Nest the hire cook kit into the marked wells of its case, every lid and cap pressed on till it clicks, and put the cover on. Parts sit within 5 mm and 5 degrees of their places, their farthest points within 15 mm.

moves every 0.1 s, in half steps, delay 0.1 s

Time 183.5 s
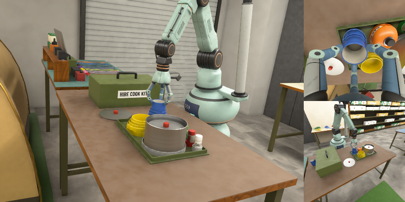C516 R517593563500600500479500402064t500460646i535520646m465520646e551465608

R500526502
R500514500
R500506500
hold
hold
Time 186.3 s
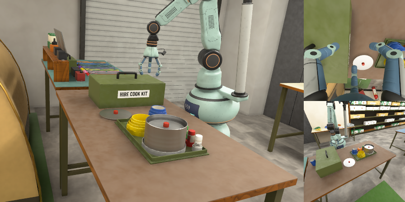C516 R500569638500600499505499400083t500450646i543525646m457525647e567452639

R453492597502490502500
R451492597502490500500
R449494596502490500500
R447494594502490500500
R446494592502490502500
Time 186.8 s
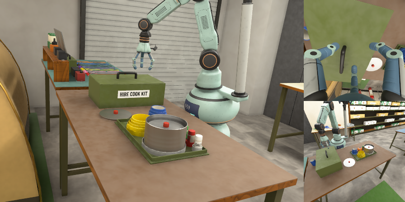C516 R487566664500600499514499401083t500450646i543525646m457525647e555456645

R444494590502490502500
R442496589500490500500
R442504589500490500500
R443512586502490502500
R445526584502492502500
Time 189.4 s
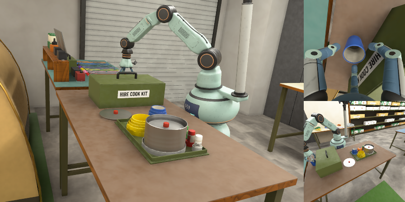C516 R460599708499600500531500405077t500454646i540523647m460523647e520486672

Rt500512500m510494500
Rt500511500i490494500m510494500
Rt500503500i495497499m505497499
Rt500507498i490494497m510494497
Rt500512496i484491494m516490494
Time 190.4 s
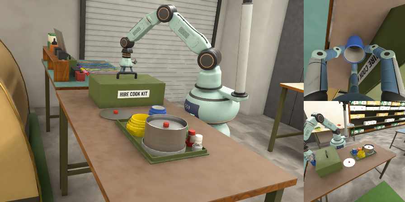C516 R460596708499600500531500405054t500465646i530517646m469518646e521484672

R500422500
R502406498
R507398495
R512396488
R519400481
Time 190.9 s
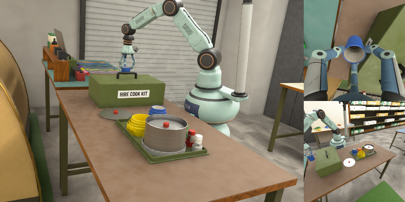C516 R461571707499600500531501405054t500465646i530517646m469518646e530473667

R533408468
R545418456
R555434442
R562450433
R569470428
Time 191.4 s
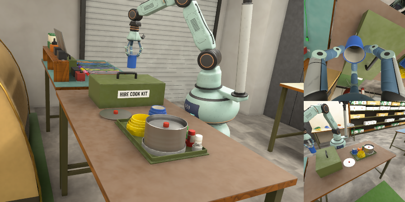C516 R474550694498600500531501405054t500465646i530517646m469518646e547460655

R573486427
R573498425
R572506423
R570512420
R565514416498498498500
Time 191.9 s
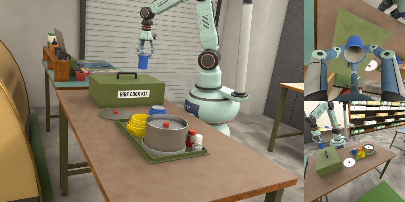C516 R494550673498600501531501405054t500465646i530517646m469518646e568452643

R558514411
R550514409
R546516407
R539516404
R534516399
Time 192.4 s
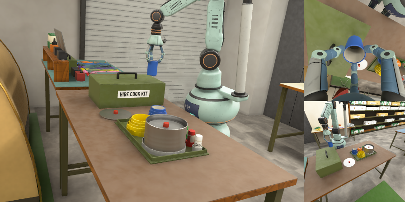C516 R508554647499600500531500405054t500465646i530517646m469518646e584450639

R530516398
R526514398
R520514397
R517516396i486490495
R515516394
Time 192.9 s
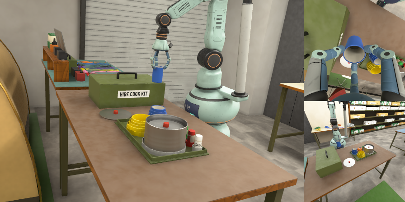C516 R515559619499600500531500405054t500465646i530517646m469518646e585450642

R511516395
R509516395
R507514393
R502514392
R500516391
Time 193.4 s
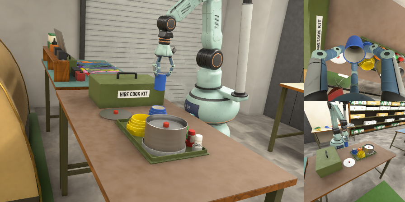C516 R517563590499600500531500405054t500465646i530517646m469518646e573451636

R501518392
R499518397
R497520407
R497526436
R498532464
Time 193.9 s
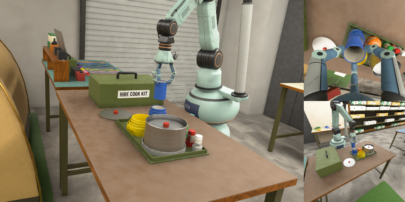C516 R517568566500600499531500405054t500465646i530517646m469518646e563456622

R498526486
R497516496
R500508500
Rt500513496i485491495m515489495
R500500500
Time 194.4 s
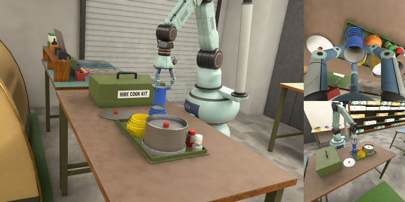C516 R517572564500600499531499405054t500465646i530517646m469518646e560458619

hold
R500502500
R500510498500500502500
R502522498503500504500
R502540498
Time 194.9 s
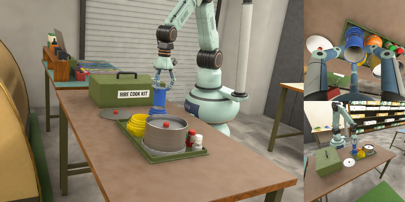C516 R517575564498600499531500405054t500465646i530517646m469517646e560458618

R502554498
R500562500
R500562502
R500554502
R500542500
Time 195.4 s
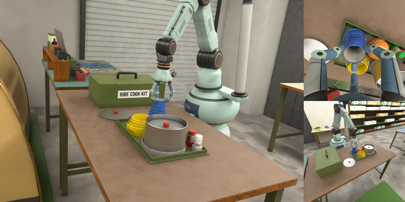C516 R517590563498600500531500405054t500465646i530517646m469517646e553464610

R500530500
R500516500
R500506500
R500502500
hold
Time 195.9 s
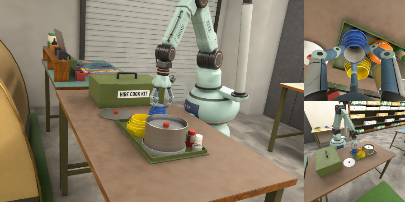C516 R517595563498600500531500405055t500465646i530517646m469517646e551466608

hold
Rt500510497i489493497m512493497
R500498500t500503499i496498499m504497499
Rt500499500i501500500m499500500
R500496500t500497500i503501500m497501500
R500484500t500495500i504502500m496502500
R494470503t500492500i508505500m493505500
R471462511t500494500i506504500m495504500
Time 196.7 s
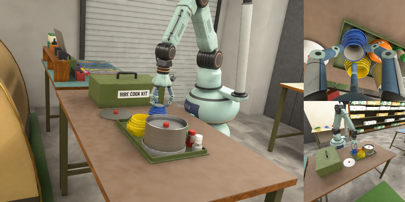C516 R517591564498600500531500405066t500459647i535520647m464520647e553464610

R445462521
R422480529i501501500
R407498536500500498500
R401514539
R399522539
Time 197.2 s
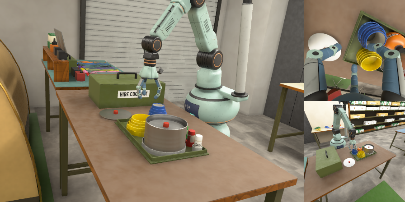C516 R495588572499600499531499405073t500455646i538522647m461522647e545467613

R403528538
R405532538
R405538536
R410546533
R432554527500502500500
